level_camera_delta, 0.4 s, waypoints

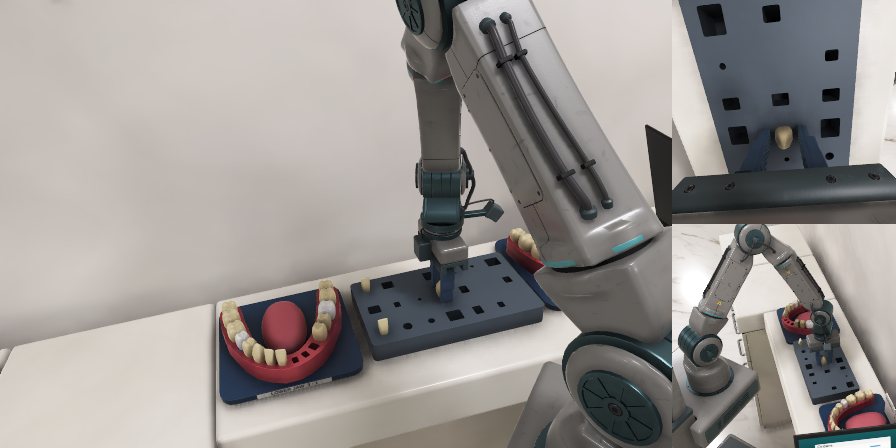R 125 575 696, 0 100 0, 20 0 -98, 33. Base. Camera 627, -6 52 85, 99 11 0

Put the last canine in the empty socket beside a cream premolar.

R500502500500499500467 B500500500
